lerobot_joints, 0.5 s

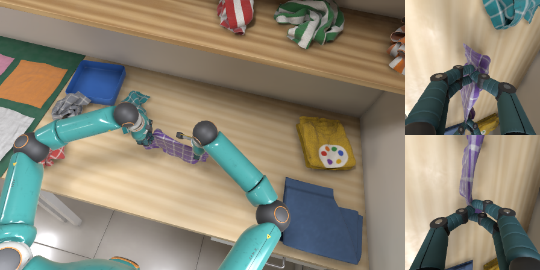R joints 103 53 -51 94 76 -93 57, 607 -104 938, 30 13 -94, 95 5 31, 0, tips 0 -4 142, 12 6 144, -12 -3 141. L joints 107 50 -56 93 -104 93 65, 607 84 940, 32 -9 -94, 95 4 32, 0, tips 0 5 142, 12 -5 144, -12 -7 145. Torso joints 380. Base. Camera 101 -195 1842, 53 8 -84, 24 -97 6
{"right_j1.pos": 102.7, "right_j2.pos": 52.5, "right_j3.pos": -51.0, "right_j4.pos": 93.8, "right_j5.pos": 75.6, "right_j6.pos": -92.9, "right_j7.pos": 56.6, "right_grip.pos": 0, "right_thumb_x.pos": 0.0, "right_thumb_y.pos": -4.0, "right_thumb_z.pos": 142.4, "right_index_x.pos": 11.5, "right_index_y.pos": 6.4, "right_index_z.pos": 144.4, "right_middle_x.pos": -11.5, "right_middle_y.pos": -3.0, "right_middle_z.pos": 140.9, "left_j1.pos": 107.1, "left_j2.pos": 50.4, "left_j3.pos": -56.4, "left_j4.pos": 92.8, "left_j5.pos": -104.4, "left_j6.pos": 92.5, "left_j7.pos": 65.1, "left_grip.pos": 0, "left_thumb_x.pos": 0.0, "left_thumb_y.pos": 4.8, "left_thumb_z.pos": 142.2, "left_index_x.pos": 11.5, "left_index_y.pos": -4.8, "left_index_z.pos": 144.1, "left_middle_x.pos": -11.5, "left_middle_y.pos": -6.5, "left_middle_z.pos": 144.7, "t1.pos": 379.6, "forward.pos": 0.0, "left.pos": 0.0, "turn_left.pos": 0.0}

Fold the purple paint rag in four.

{"right_j1.pos": 102.5, "right_j2.pos": 52.2, "right_j3.pos": -51.3, "right_j4.pos": 92.8, "right_j5.pos": 72.8, "right_j6.pos": -90.8, "right_j7.pos": 55.8, "right_grip.pos": 0, "right_thumb_x.pos": 0.0, "right_thumb_y.pos": 17.1, "right_thumb_z.pos": 128.7, "right_index_x.pos": 11.5, "right_index_y.pos": -12.9, "right_index_z.pos": 135.0, "right_middle_x.pos": -11.5, "right_middle_y.pos": -12.0, "right_middle_z.pos": 135.8, "left_j1.pos": 107.2, "left_j2.pos": 50.2, "left_j3.pos": -57.1, "left_j4.pos": 91.9, "left_j5.pos": -107.5, "left_j6.pos": 90.5, "left_j7.pos": 63.7, "left_grip.pos": 0, "left_thumb_x.pos": 0.0, "left_thumb_y.pos": -15.9, "left_thumb_z.pos": 129.0, "left_index_x.pos": 11.5, "left_index_y.pos": 12.2, "left_index_z.pos": 135.1, "left_middle_x.pos": -11.5, "left_middle_y.pos": 12.0, "left_middle_z.pos": 135.1, "t1.pos": 379.6, "forward.pos": 0.0, "left.pos": 0.2, "turn_left.pos": 0.0}
